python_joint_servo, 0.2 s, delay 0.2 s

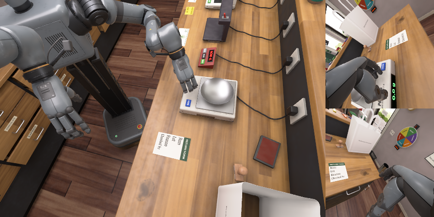R joints 99 36 -61 94 -112 97 -105, 497 89 296, 0 0 -100, 100 0 0, 96, tips 17 -13 122, 29 106 124, 6 107 125, -18 107 121. L joints -29 50 27 135 47 -76 8, 403 472 97, -3 17 -99, -100 2 3, 44, tips 16 -18 123, 26 -79 124, 6 -77 125, -15 -76 121. Torso joints 745. Camera 799 300 706, -47 5 -88, 35 93 -13
right.servo_j([1.722, 0.629, -1.056, 1.647, -1.952, 1.686, -1.827])
right.gripper.move(0.096)
right.move_thumb(0.017, -0.013, 0.122)
right.move_index(0.029, 0.106, 0.124)
right.move_middle(0.006, 0.107, 0.125)
right.move_ring(-0.018, 0.107, 0.121)
left.servo_j([-0.502, 0.878, 0.480, 2.354, 0.824, -1.319, 0.142])
left.gripper.move(0.044)
left.move_thumb(0.016, -0.018, 0.123)
left.move_index(0.026, -0.079, 0.124)
left.move_middle(0.006, -0.077, 0.125)
left.move_ring(-0.015, -0.076, 0.121)
torso.move(0.745)

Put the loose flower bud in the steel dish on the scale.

right.servo_j([1.722, 0.629, -1.056, 1.648, -1.952, 1.687, -1.827])
left.servo_j([-0.749, 0.692, 0.850, 2.371, 1.327, -1.355, -0.424])
left.gripper.move(0.043)
left.move_thumb(0.016, -0.017, 0.123)
left.move_index(0.027, -0.077, 0.125)
left.move_middle(0.006, -0.076, 0.125)
left.move_ring(-0.015, -0.077, 0.121)
